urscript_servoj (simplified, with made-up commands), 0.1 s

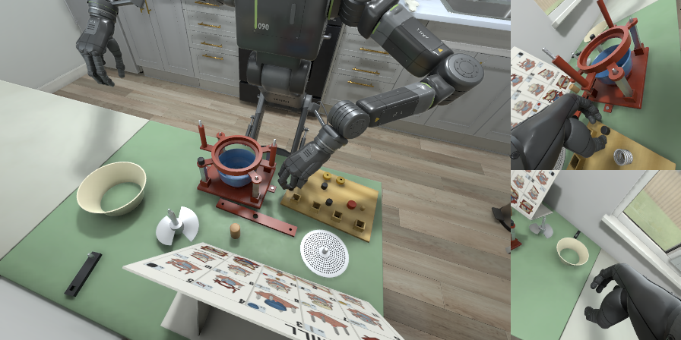R joints 122 88 -111 125 71 -66 41, 412 -373 231, 0 0 -100, 100 -1 0, 34, tips 15 22 124, 24 71 125, 7 71 125, -10 40 66, -22 39 60. L joints 59 58 -74 111 63 -47 9, 449 180 48, 0 0 -100, -70 71 0, 29, tips 15 -25 124, 24 -69 125, 7 -69 125, -10 -40 66, -21 -39 59. Torso joints 271. Base. Camera 866 191 562, -62 -19 -76, -32 95 3
right: servoj([2.1231, 1.5446, -1.9409, 2.1826, 1.2427, -1.1570, 0.7184])
right: rq_move(165)
right: set_thumb([0.015, 0.022, 0.124])
right: set_index([0.024, 0.071, 0.125])
right: set_middle([0.007, 0.071, 0.125])
right: set_ring([-0.010, 0.040, 0.066])
right: set_little([-0.022, 0.039, 0.060])
left: servoj([1.0219, 1.0059, -1.2931, 1.9353, 1.0926, -0.8195, 0.1598])
left: rq_move(178)
left: set_thumb([0.015, -0.025, 0.124])
left: set_index([0.024, -0.069, 0.125])
left: set_middle([0.007, -0.069, 0.125])
left: set_ring([-0.010, -0.040, 0.066])
left: set_little([-0.021, -0.039, 0.059])
set_torso([0.271])
set_base([0.000, 0.000, 0.0000])

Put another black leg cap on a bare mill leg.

right: set_little([-0.021, 0.039, 0.059])
left: servoj([0.9992, 0.9943, -1.3009, 1.9175, 1.0689, -0.7971, 0.1603])
left: set_thumb([0.015, -0.024, 0.124])
left: set_index([0.024, -0.068, 0.125])
